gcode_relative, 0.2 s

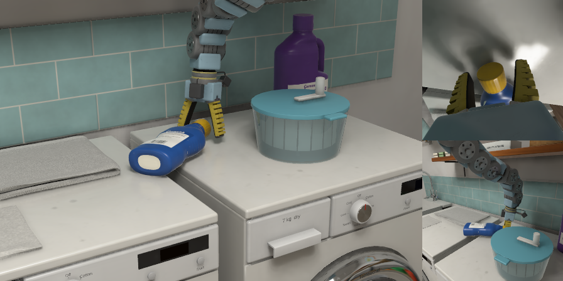R 592 -14 23, -9 14 -99, -84 -54 0, 81. Base. Camera -711 724 537, 81 -48 -34, -51 -86 -1

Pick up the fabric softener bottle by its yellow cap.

G91 G1 X-0.8 Y0.5 Z0.1 A-0.3 B-0.5 C0.0 S41.2
